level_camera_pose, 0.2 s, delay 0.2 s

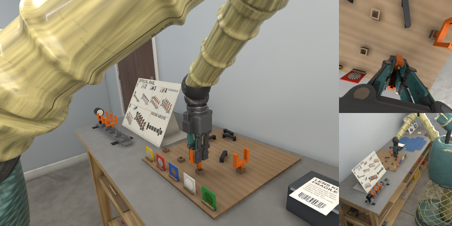R 69 346 624, -1 100 0, 56 0 -83, 13. Base. Camera 1284, -2 30 95, 100 8 0
R517586406499600500556500417013 B500500500

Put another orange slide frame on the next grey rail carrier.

R505578418499600500556500417000
